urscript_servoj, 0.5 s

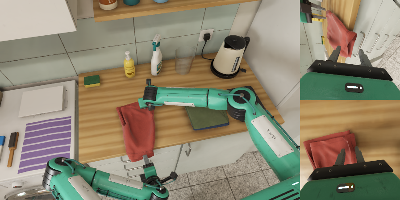R joints 86 -5 -107 60 -104 64 -115, 714 120 925, 34 3 -94, 11 -99 1, 32. L joints 66 40 -123 140 -9 -105 28, 410 180 906, 83 9 -56, -55 -7 -83, 60. Torso joints 697. Base. Camera 113 196 1871, 56 -8 -83, -17 -99 -2
servoj([1.5084, -0.0802, -1.8727, 1.0455, -1.8112, 1.1171, -2.0069]) # right
rq_move(181) # right
servoj([1.1598, 0.7015, -2.1504, 2.4489, -0.1656, -1.8341, 0.4817]) # left
rq_move(115) # left
set_torso([0.697])
set_base([0.000, 0.000, 0.0000])

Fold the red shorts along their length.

servoj([1.4902, -0.0858, -1.8813, 1.0310, -1.8209, 1.1022, -2.0073]) # right
set_base([0.000, 0.000, 0.0001])
